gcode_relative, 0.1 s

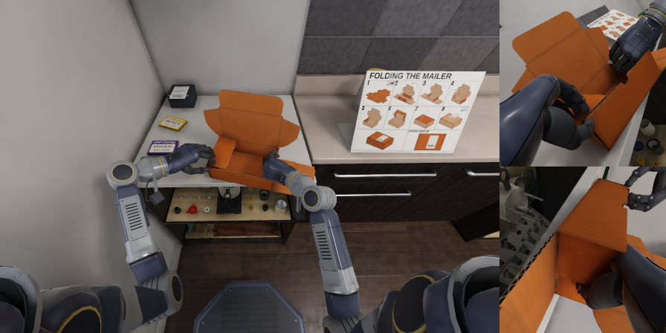R 539 -98 47, 92 -14 -37, 16 99 2, 0, tips 15 47 121, 22 59 127, 2 56 127, -11 39 117, -28 50 109. L 498 132 79, 35 -48 -80, -46 66 -60, 15, tips 19 -37 121, 21 -64 124, 4 -69 124, -13 -68 121, -27 -70 109. Base. Camera 102 2 555, 63 -1 -77, -2 -100 0

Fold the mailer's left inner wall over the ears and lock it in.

T1 G91 G1 X0.7 Y0.4 Z0.4 A-0.1 B0.1 C0.3 S0.0
T2 G91 G1 X6.5 Y-2.4 Z0.1 A-0.3 B-0.4 C-4.0 S28.5
T2 M100 (index) 0.0 -1.1 0.2
